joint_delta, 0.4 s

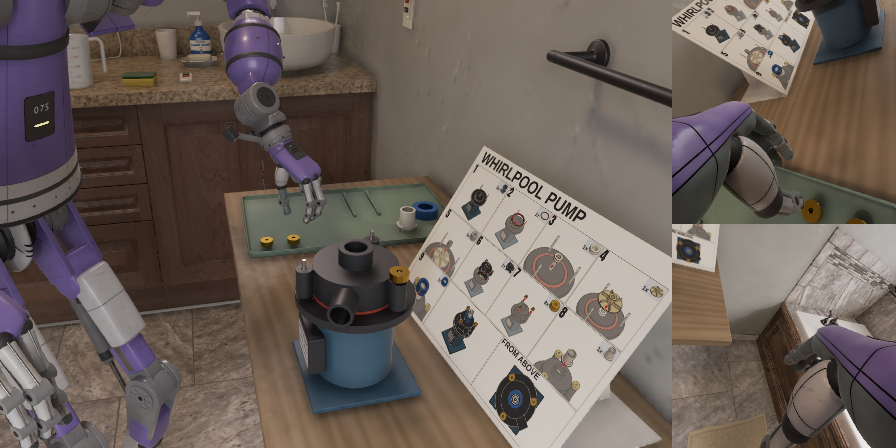R joints 16 27 25 130 36 -94 1, 391 -344 222, 0 0 -100, 100 0 0, 96, tips 15 -12 123, 21 106 124, 4 106 125, -13 107 122. L joints 62 92 -102 127 -14 -32 96, 286 337 87, 0 0 -100, -99 11 0, 37, tips 15 -21 125, 23 -72 126, 7 -73 125, -10 -40 66. Torso joints 469. Base. Camera 828 -571 596, -40 80 -45, 89 45 1

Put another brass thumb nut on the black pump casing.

L464470463454382456657499t500500500r500500500 B500500500
